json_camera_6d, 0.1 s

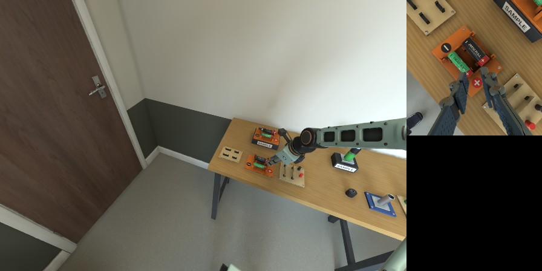R 334 121 769, -11 40 91, 77 -54 33, 24. Base. Camera 699, 0 -74 -67
{"arm": {"position": [0.334, 0.121, 0.769], "rotation": [-0.626, -0.738, 0.253, 0.773, -0.541, 0.332], "gripper": 0.024}, "base": [0.000, 0.000, 0.000]}

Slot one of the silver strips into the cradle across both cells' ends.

{"arm": {"position": [0.347, 0.123, 0.769], "rotation": [-0.495, -0.810, 0.315, 0.866, -0.433, 0.248], "gripper": 0.024}, "base": [0.000, 0.000, 0.000]}
